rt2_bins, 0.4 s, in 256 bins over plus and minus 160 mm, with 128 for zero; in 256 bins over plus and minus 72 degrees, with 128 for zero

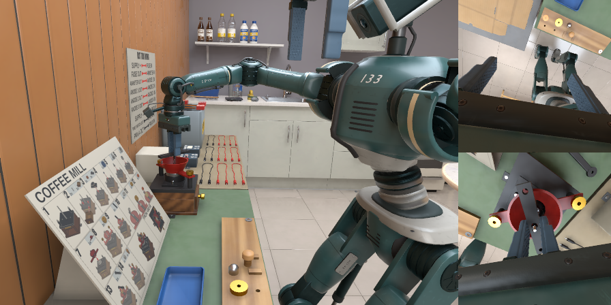R 542 -315 952, 0 0 -100, 60 -80 0, 17. L 350 261 1249, 0 0 -100, 0 -100 0, 110. Base. Camera 533 688 1224, -16 -95 -26, -99 16 3

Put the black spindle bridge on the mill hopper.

0 128 128 124 128 128 128 254 128 128 128 128 128 128 0 128 128 128
